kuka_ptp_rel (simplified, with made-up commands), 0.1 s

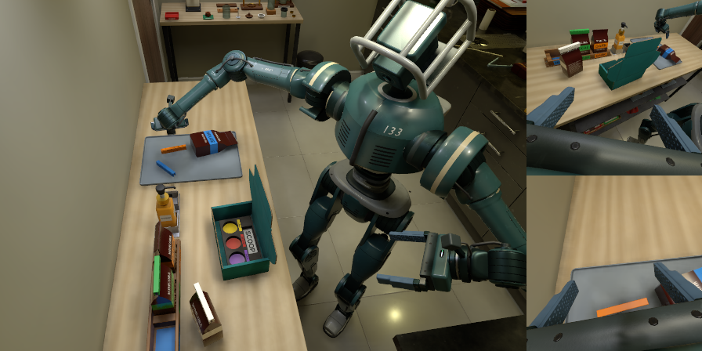R joints 87 76 -120 67 -121 79 122, 327 -732 115, -33 -64 -70, -89 46 0, 110. L joints 1 61 25 127 -64 79 -34, 356 243 351, 29 -81 -51, -94 -34 0, 110. Torso joints 486. Base. Camera 850 321 997, -50 -49 -72, -73 68 5

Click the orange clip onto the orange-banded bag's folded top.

R: PTP_REL {A1 -1.56, A2 -2.07, A3 -0.36, A4 0.50, A5 -0.78, A6 0.42, A7 2.61}
